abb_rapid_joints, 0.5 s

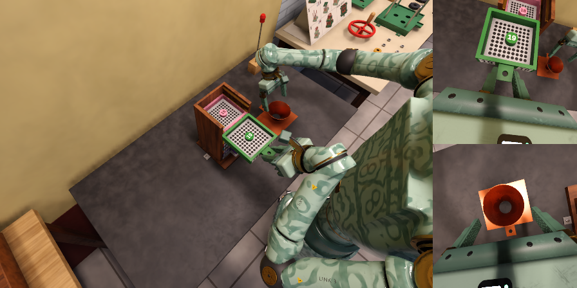R joints 43 41 -38 76 124 -141 -81, 426 -331 101, -39 17 -90, 40 92 0, 110. L joints 47 16 -60 139 78 -145 111, 379 19 277, 58 -26 -77, -41 -91 1, 31. Torso joints 365. Base. Camera 407 351 895, 19 -43 -88, -92 -39 -1
T_ROB_R: MoveAbsJ [43.4,40.8,-38.2,76.4,124.1,-141.3,-80.8], vmax, fine, tool0;
T_ROB_R: g_MoveTo 110.0;
T_ROB_L: MoveAbsJ [47.1,16.4,-60.0,138.5,78.1,-144.6,111.0], vmax, fine, tool0;
T_ROB_L: g_MoveTo 31.0;
Set_torso [365.3];
Set_base [0.0,0.0,0.0];

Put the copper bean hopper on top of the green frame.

T_ROB_R: MoveAbsJ [39.3,40.5,-36.6,78.5,120.4,-138.8,-82.7], vmax, fine, tool0;
T_ROB_L: MoveAbsJ [46.1,12.1,-64.6,133.9,69.9,-141.9,109.2], vmax, fine, tool0;
T_ROB_L: g_MoveTo 15.5;
Set_base [0.1,-0.2,0.0];
